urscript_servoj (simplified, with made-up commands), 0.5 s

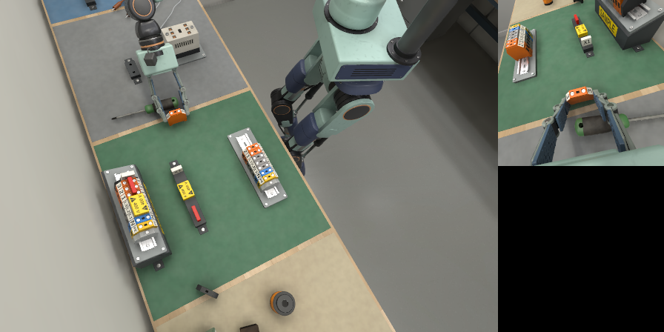R joints 41 92 71 84 -49 60 97, 532 155 36, -20 59 -78, 95 32 1, 55. Torso joints 420. Base. Camera 422 662 803, -12 -38 -92, -99 9 9
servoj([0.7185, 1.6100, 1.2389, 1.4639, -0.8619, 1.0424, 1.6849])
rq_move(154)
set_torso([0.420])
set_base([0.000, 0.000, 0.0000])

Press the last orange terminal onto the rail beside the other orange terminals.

servoj([0.7740, 1.4623, 1.3116, 1.6382, -0.7947, 1.0475, 1.8022])
rq_move(176)
set_torso([0.410])
set_base([0.000, 0.000, -0.0001])
